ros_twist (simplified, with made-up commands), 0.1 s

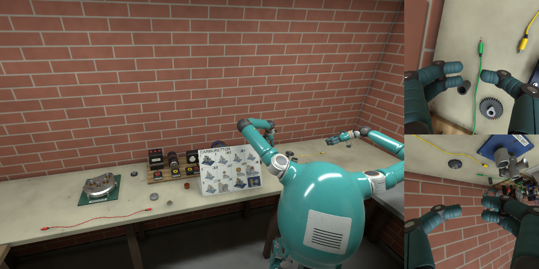R 533 -119 241, 28 75 -59, -92 38 5, 26, tips 0 -22 129, 12 21 130, -12 21 130. L 587 274 114, 39 -7 -92, -68 -69 -24, 23, tips 0 21 130, 12 -20 131, -12 -20 130. Base. Camera -986 375 971, 85 25 -46, 29 -96 1

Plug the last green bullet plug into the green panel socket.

right_twist: {linear: {x: 0.000, y: 0.000, z: 0.000}, angular: {x: 0.00, y: 0.00, z: 0.00}}
right_gripper: {position: 0.026}
right_thumb: {thumb_x: 0.000, thumb_y: 0.000, thumb_z: 0.000}
right_index: {index_x: 0.000, index_y: 0.000, index_z: 0.000}
right_middle: {middle_x: 0.000, middle_y: 0.000, middle_z: 0.000}
left_twist: {linear: {x: 0.028, y: -0.009, z: -0.183}, angular: {x: -0.37, y: -0.41, z: -0.13}}
left_gripper: {position: 0.023}
left_thumb: {thumb_x: 0.000, thumb_y: 0.000, thumb_z: 0.000}
left_index: {index_x: 0.000, index_y: 0.000, index_z: 0.000}
left_middle: {middle_x: 0.000, middle_y: 0.000, middle_z: 0.000}
cmd_vel: {linear: {x: 0.000, y: 0.000}, angular: {z: 0.00}}
